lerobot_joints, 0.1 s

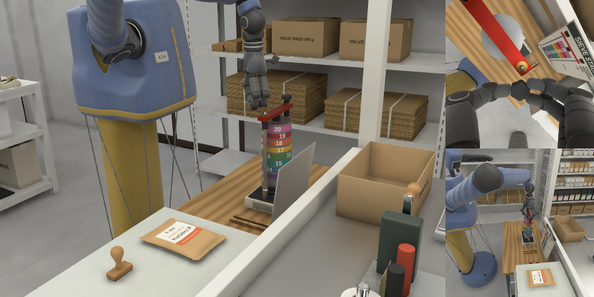R joints 127 41 -118 114 -77 24 -158, 692 -234 1151, 0 0 -100, 74 -67 0, 24, tips 0 -25 158, 15 21 160, -15 22 160. Torso joints 719. Base. Camera 1409 -1475 1556, -53 77 -36, 83 55 -4
{"j1.pos": 127.4, "j2.pos": 40.5, "j3.pos": -118.4, "j4.pos": 114.4, "j5.pos": -76.6, "j6.pos": 23.7, "j7.pos": -158.2, "grip.pos": 16, "thumb_x.pos": 0.0, "thumb_y.pos": -25.3, "thumb_z.pos": 158.0, "index_x.pos": 15.2, "index_y.pos": 20.9, "index_z.pos": 159.7, "middle_x.pos": -15.2, "middle_y.pos": 21.6, "middle_z.pos": 160.1, "t1.pos": 719.2, "forward.pos": 0.0, "left.pos": 0.0, "turn_left.pos": 0.0}

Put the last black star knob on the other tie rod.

{"j1.pos": 127.5, "j2.pos": 39.8, "j3.pos": -119.0, "j4.pos": 113.9, "j5.pos": -75.8, "j6.pos": 23.9, "j7.pos": -158.0, "grip.pos": 6, "thumb_x.pos": 0.0, "thumb_y.pos": -15.5, "thumb_z.pos": 153.3, "index_x.pos": 15.2, "index_y.pos": 12.6, "index_z.pos": 155.9, "middle_x.pos": -15.2, "middle_y.pos": 13.2, "middle_z.pos": 156.6, "t1.pos": 719.9, "forward.pos": 0.0, "left.pos": -0.1, "turn_left.pos": 0.0}
